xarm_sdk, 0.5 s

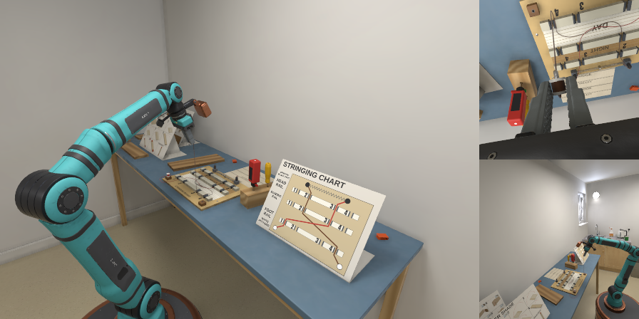R 434 59 321, 36 -10 -93, 25 97 0, 17. Base. Camera -344 -758 662, 76 54 -36, 58 -81 2
arm.set_servo_cartesian([433.9, 58.8, 321.0, -179.8, 21.9, 165.6])
arm.set_gripper_position(131)
base.move(0.0, 0.0, 0.0)

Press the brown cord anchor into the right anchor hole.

arm.set_servo_cartesian([411.0, 67.0, 303.9, -180.0, 21.7, 165.6])
arm.set_gripper_position(0)
base.move(0.1, 0.1, 0.0)
